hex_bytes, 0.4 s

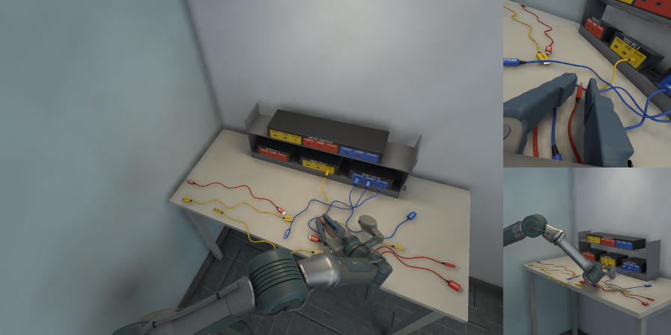R 149 911 476, -40 31 86, 89 -9 44, 19. Base. Camera 945, -10 77 63, 99 13 0

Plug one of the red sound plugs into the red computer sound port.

7807D18A6800800800CB1800800800
